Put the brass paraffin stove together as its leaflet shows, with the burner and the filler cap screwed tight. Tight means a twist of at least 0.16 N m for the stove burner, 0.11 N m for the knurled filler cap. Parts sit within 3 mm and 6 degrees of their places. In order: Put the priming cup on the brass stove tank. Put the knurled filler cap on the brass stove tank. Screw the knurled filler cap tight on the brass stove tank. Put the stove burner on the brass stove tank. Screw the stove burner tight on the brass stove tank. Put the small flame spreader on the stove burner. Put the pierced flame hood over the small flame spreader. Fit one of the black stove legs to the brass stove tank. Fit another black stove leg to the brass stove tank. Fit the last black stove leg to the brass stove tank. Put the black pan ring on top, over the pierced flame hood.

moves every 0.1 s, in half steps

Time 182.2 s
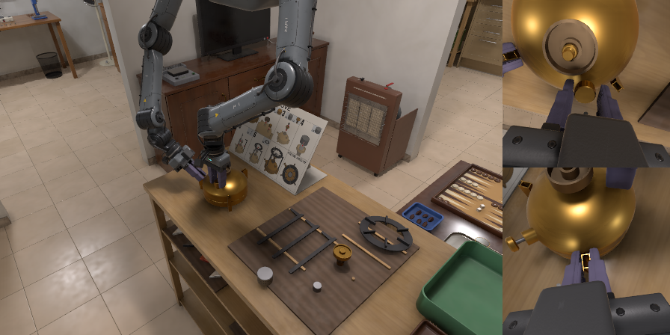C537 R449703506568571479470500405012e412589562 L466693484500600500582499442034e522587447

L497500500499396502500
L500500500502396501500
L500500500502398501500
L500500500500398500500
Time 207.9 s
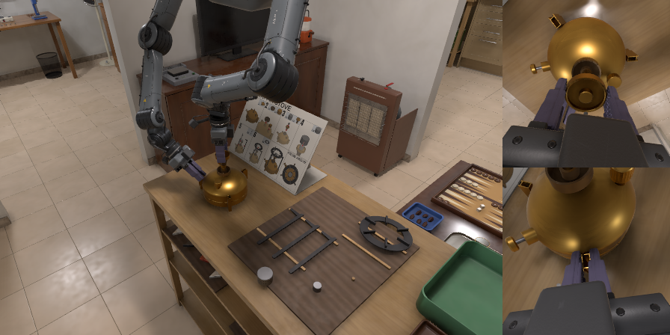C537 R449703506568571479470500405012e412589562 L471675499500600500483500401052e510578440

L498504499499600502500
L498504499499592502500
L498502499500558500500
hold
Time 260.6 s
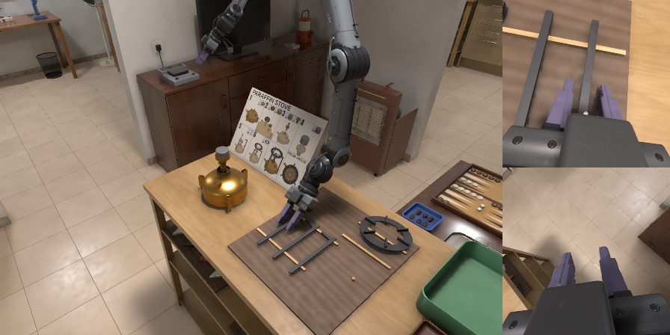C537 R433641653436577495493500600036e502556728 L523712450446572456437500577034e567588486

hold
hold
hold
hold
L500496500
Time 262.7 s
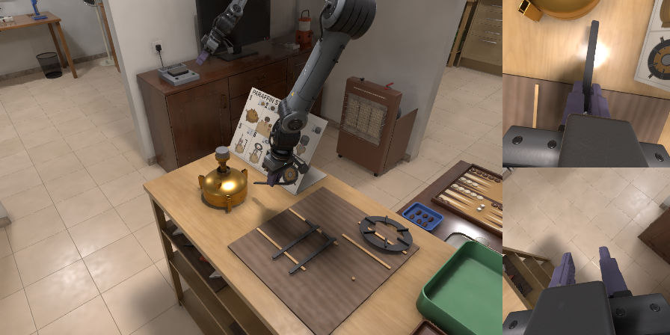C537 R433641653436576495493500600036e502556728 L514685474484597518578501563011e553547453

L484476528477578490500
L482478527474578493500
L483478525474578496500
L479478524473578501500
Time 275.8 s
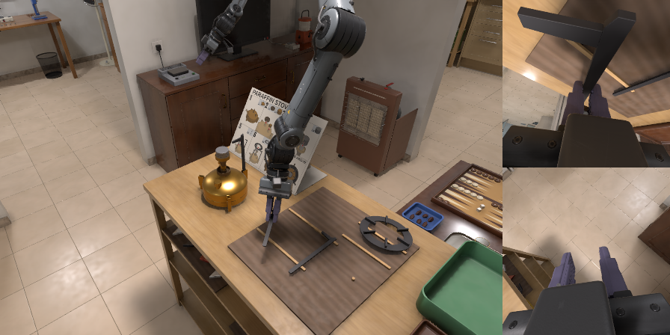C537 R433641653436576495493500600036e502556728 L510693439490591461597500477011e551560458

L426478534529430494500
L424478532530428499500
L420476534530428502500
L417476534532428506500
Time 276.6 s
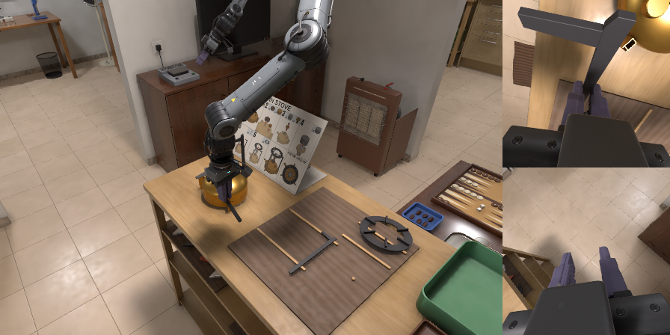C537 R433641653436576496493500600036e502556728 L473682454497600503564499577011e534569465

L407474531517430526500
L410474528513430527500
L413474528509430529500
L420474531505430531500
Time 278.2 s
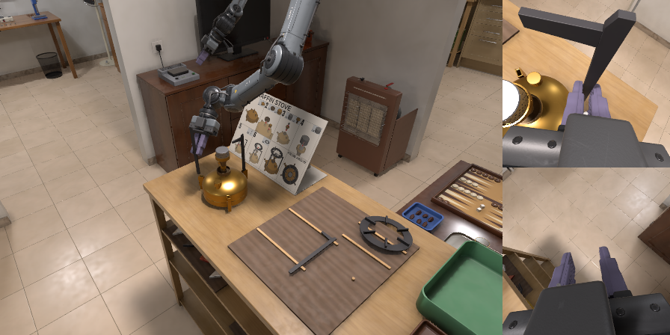C537 R433641653436576496493500600036e502556728 L447673502472567431407499536011e522591495

L510520543492484501500
L507512525494492500500
L502504510
hold
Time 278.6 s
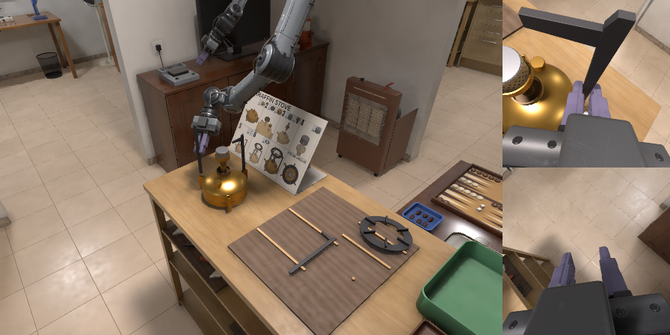C537 R433641653436577495493500600036e502556728 L448675506476564427405500531011e516593504

hold
hold
hold
L501504498
L501508498
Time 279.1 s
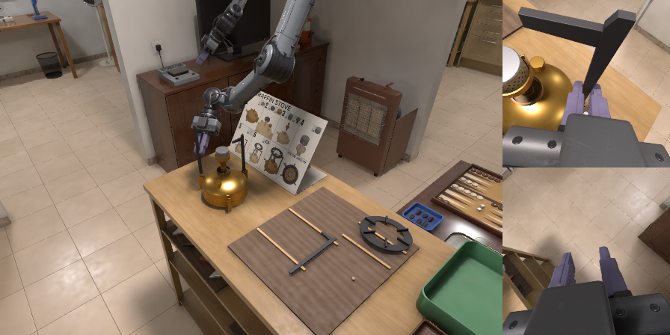C537 R433641653436577495493500600036e502556728 L448676506476564427405500531011e516593504

L501510498
L498510499
L500510500
L502510501
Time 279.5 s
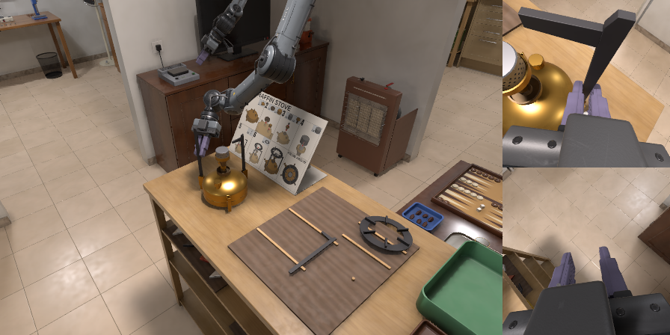C537 R433641654436577495493500600036e502556728 L448678506476564427405500531011e517594506

L501510498
L498510499
L499508502
L500508500
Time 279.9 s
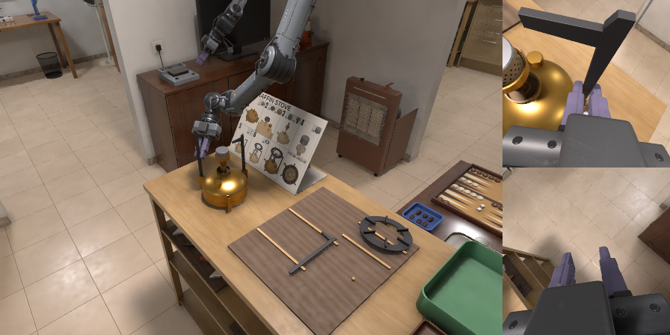C537 R433641653436577495493500600036e502556728 L448680506476564427405500531011e518595507

L500510500
L500510500
L500510500
L500510500
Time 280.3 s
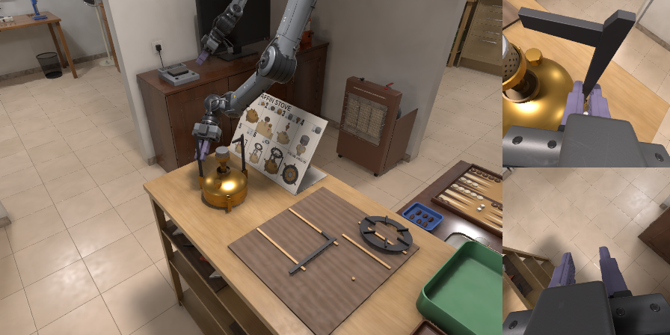C537 R433641653436577495493500600036e502556728 L448683506476564427405500531011e518596509

L500510500
L500510500
L500508500
L500508500
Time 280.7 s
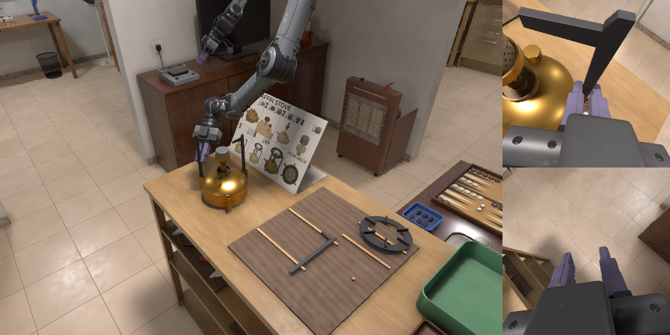C537 R433641653436577495493500600036e502556728 L448685506476564427405500531011e519597511

L500510500
L500510500
L500510500
L500510500
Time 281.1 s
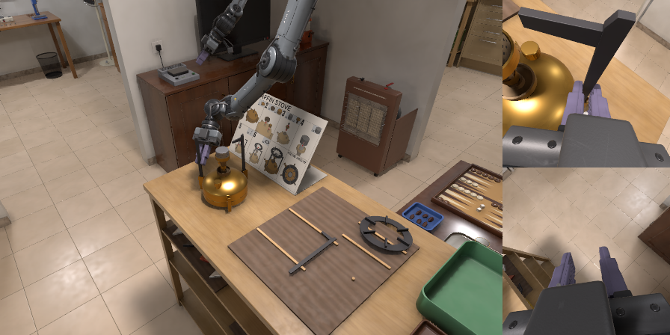C537 R433641653436577495493500600036e502556728 L448687506476564427405500531011e519597513

L500510500
L500508500
L500508500
L500510500
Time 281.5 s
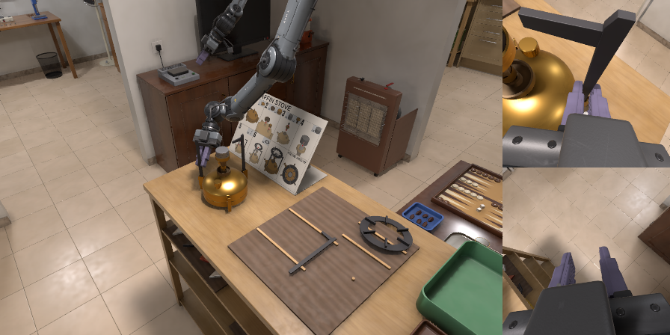C537 R433641653436577495493500600036e502556728 L448690506476564427405500531011e519598515

hold
L500500500
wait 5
L500500500500500500523
hold
hold
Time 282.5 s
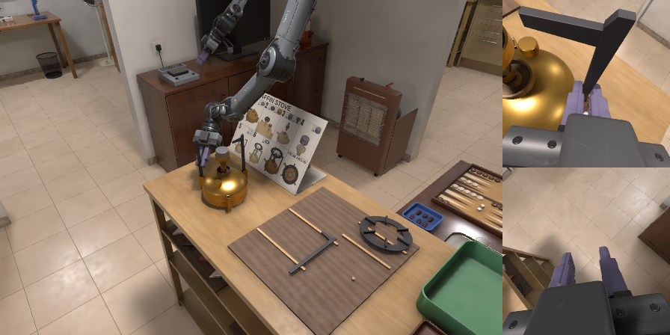C537 R433641653436577495493500600036e502556728 L448690506476564427405500531011e519598516

hold
hold
hold
hold
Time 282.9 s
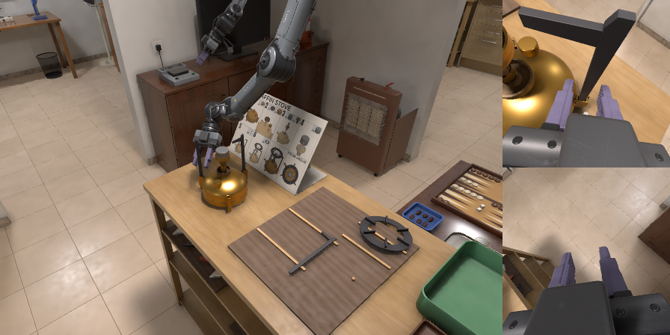C537 R433641653436577495493500600036e502556728 L448690506476564427405500531034e519598516

L504488511
L509472526
L513450540502504501500
L516430548503506500500
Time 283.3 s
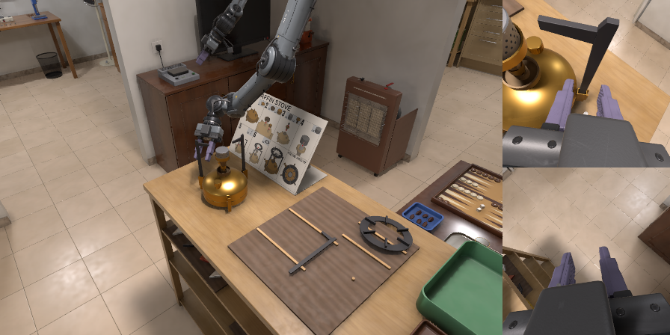C537 R433641654436577495493500600036e502556728 L450683512475564428405499533034e518597512

L514416530501512498500
L506408508501520498500
L506404490503524497500
L506404484503526497500
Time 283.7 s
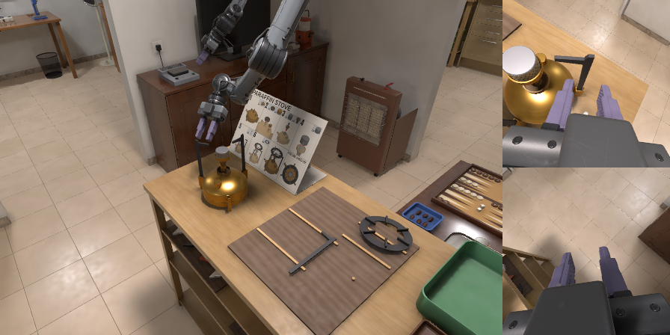C537 R433641653436576495493500600036e502556728 L452663515465567434411499546034e509584494

L506412478504536495500
L509426474505546494500
L511450475507548492500e604468405
L506470478507548495500e643486417
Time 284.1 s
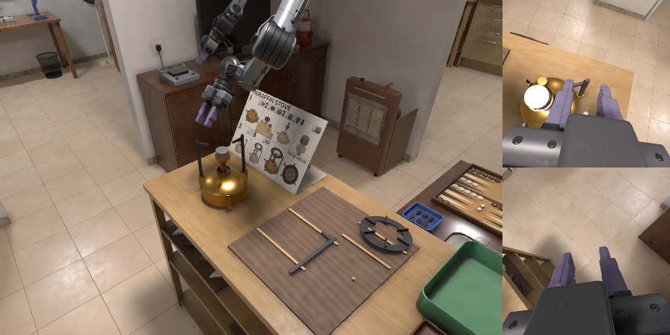C537 R433641653436577495493500600036e502556728 L454648511452570448427500568034e518571473

L507480477505548497500e641476432
L508480475504550495500e623452440
L508480475505552494500e595436448
L510486479504542493500
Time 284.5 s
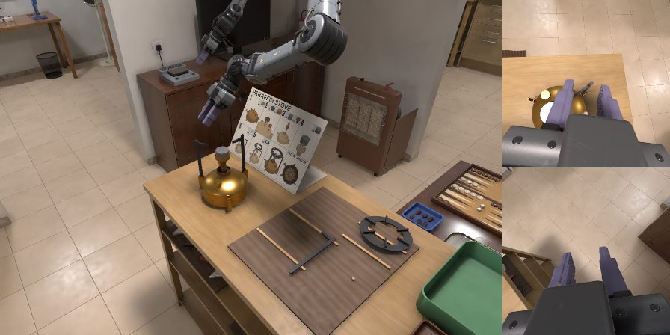C537 R433641653436577495493500600036e502556728 L456643506440574471456500590034e544562460

L509492487502530494500
L504496495503516497500
hold
hold
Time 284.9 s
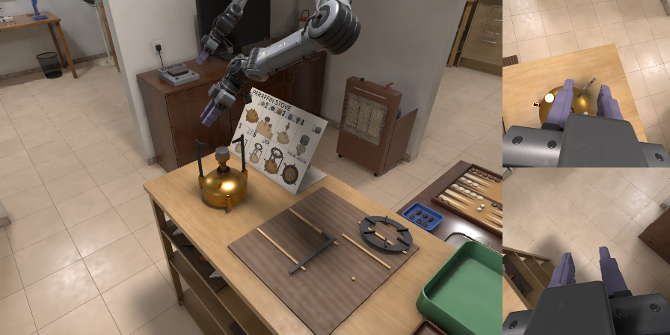C537 R433641653436577495493500600036e502556728 L457642504438577483474500596034e547556456

hold
hold
B501501503
B502502511
B504504523
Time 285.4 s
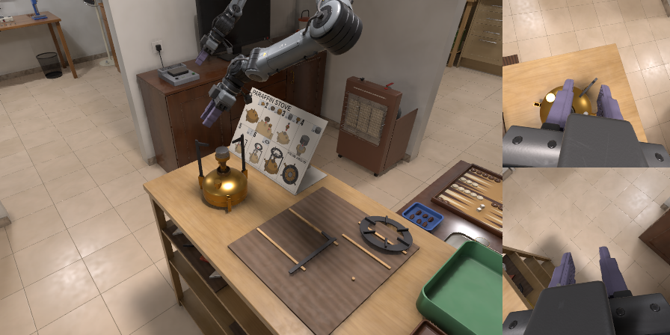C537 R432641651436577495491500600036e500556727 L458642502438577483472499596034e549556456

B507507535
B509509546
B510511555
B512513562
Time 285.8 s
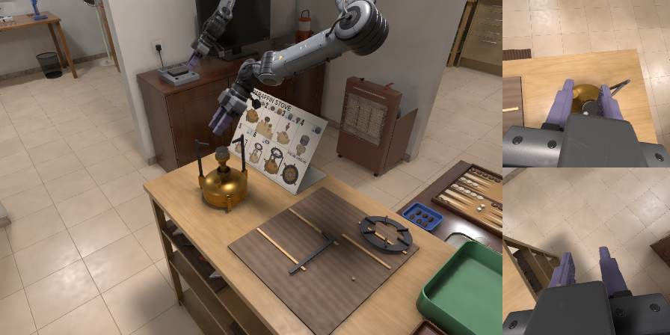C537 R422641630437576486478500598036e480556714 L469642486441577474459499591034e565556453

B513514568
B513514572
B513515575
B514515574
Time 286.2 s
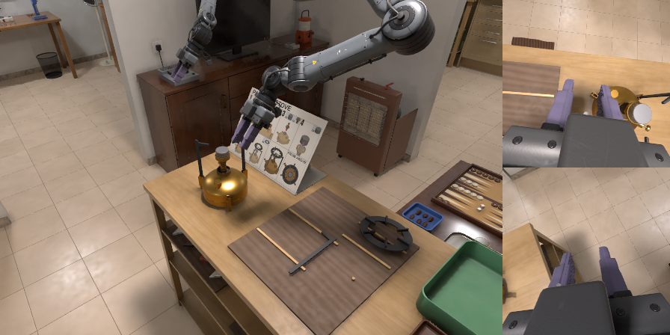C537 R413641594442576472457500590036e451556688 L491642464449577462440499580034e592556453

B514515572
B512514568
B511512562
B510510554
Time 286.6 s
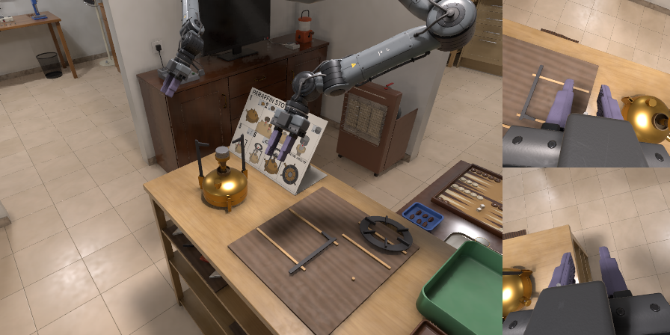C537 R413641558449577461439500579036e429556658 L516642447458577452425499566034e617556458

B509509544
B507507534
B504504523
B502502511
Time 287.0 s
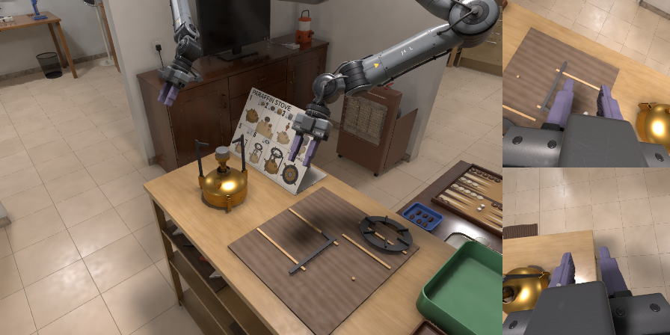C537 R415641539454577455430500572036e421556641 L530642441463577448418499557034e630556463

B501501506
B503500513
B507500525
B511501537
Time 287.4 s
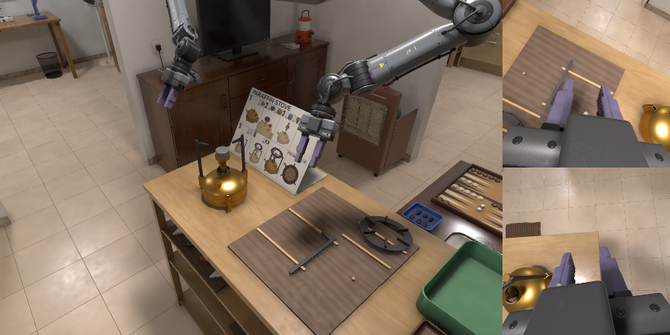C537 R416641533456577453427500568036e417556634 L535642439466577446415499553034e634556465

B514502548
B516502557
B518502564
B519503569
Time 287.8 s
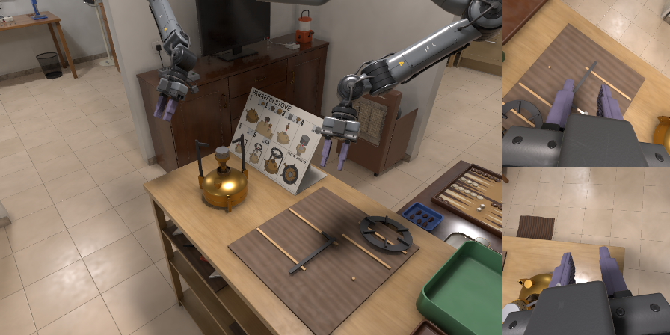C537 R420641506464576446417500555036e404556606 L554642434475577441407499538034e647556477

B520503573
B520503574
B520503573
B520502571
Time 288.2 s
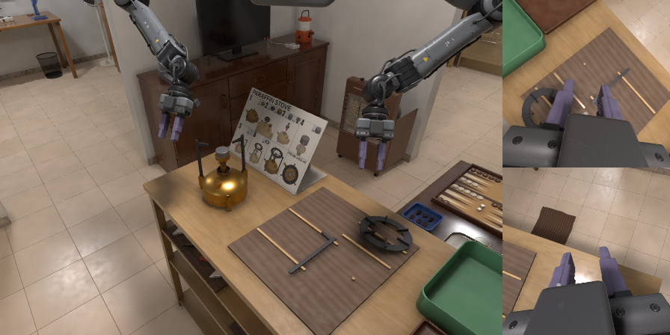C537 R434641472478576440406500535036e395556566 L580642433490577437401499516034e661556495

B518502566
B516502560
B514502552
B512501542
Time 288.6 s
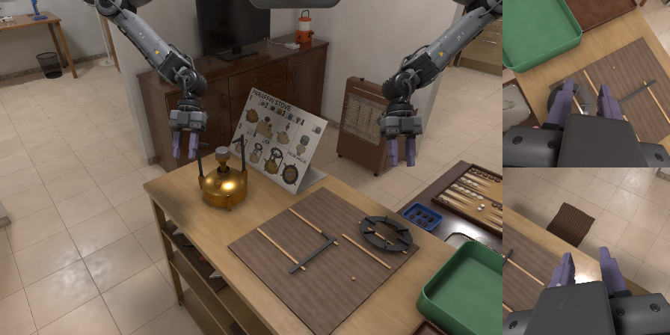C537 R451641447489577436401500516036e394556532 L602642436502577436400499497034e669556513

B509501531
B505501519
B502500508
B501499507
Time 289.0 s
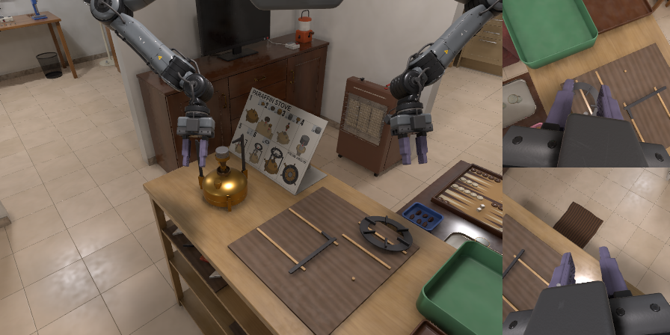C537 R458641439494577436400500510036e396556520 L609642438506577436400499490034e671556519

B503497516
B507495529
B510493541
B512492551
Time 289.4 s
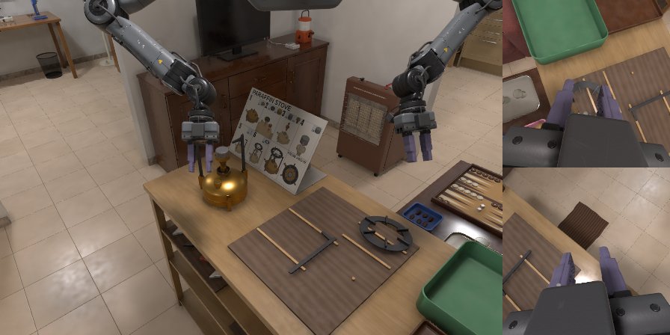C537 R464641430499576436400500501036e396556506 L616642442511577437402499482034e670556528

B514491559
B516490566
B517490571
B517490574
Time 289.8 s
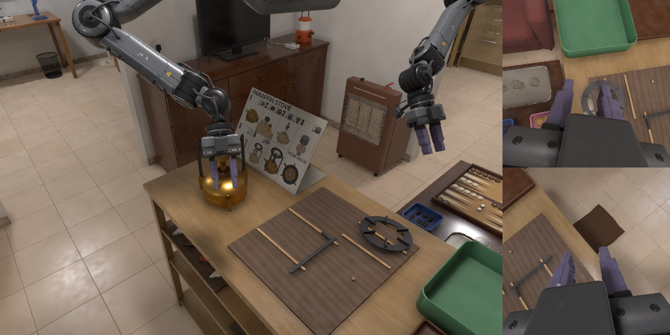C537 R481641414510576436401500484036e403556472 L628642452522577440406499465034e667556549

B517489574
B517489573
B516490569
B515491564
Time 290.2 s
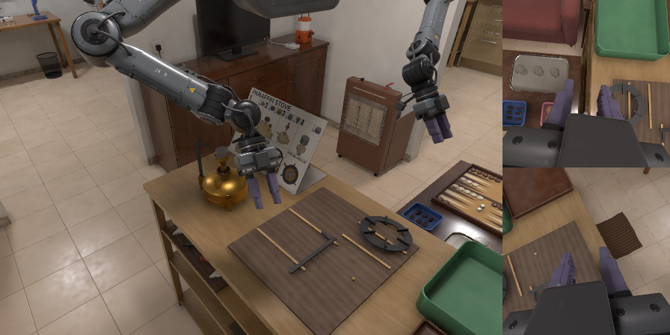C537 R511641396526576441409500459036e418556437 L644642470536577447418499443034e658556571

B513491557
B511492548
B509494537
B506496526
